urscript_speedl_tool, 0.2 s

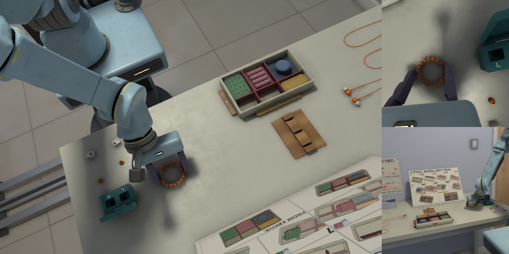R -157 616 187, 18 83 -52, -94 0 -34, 60. Base. Camera 1419, -12 89 44, 99 13 0

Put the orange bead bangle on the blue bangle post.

speedl(in_tool([0.030, -0.114, -0.115, 0.15, 0.00, -0.23]), a=5)
rq_move(70)
set_base([0.000, 0.000, 0.00])
